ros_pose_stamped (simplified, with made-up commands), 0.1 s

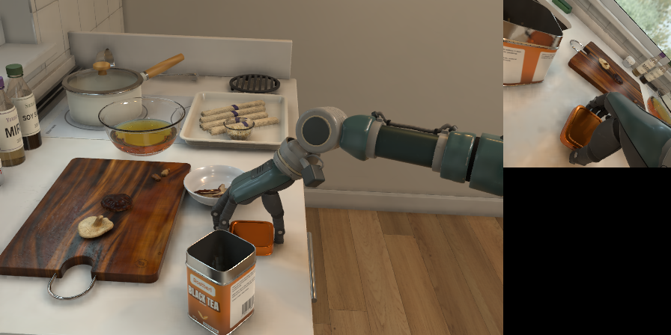R 398 -638 867, 0 0 -100, 100 0 0, 80, tips 15 0 125, 21 96 126, 4 93 125, -13 92 122, -27 90 109. Camera 375 98 1399, 3 -88 -48, -100 -5 3
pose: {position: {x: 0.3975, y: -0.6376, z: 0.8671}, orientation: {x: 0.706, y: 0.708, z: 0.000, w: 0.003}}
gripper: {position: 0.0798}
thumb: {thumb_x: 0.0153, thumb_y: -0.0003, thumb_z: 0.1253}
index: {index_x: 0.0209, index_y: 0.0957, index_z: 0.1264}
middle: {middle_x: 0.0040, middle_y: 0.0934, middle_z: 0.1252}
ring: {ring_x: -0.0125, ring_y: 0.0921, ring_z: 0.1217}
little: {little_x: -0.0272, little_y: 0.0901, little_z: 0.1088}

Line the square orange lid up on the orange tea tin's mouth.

gripper: {position: 0.0614}
thumb: {thumb_x: 0.0163, thumb_y: 0.0307, thumb_z: 0.1263}
index: {index_x: 0.0199, index_y: 0.0807, index_z: 0.1284}
middle: {middle_x: 0.0040, middle_y: 0.0843, middle_z: 0.1252}
ring: {ring_x: -0.0125, ring_y: 0.0881, ring_z: 0.1217}
little: {little_x: -0.0278, little_y: 0.0931, little_z: 0.1074}
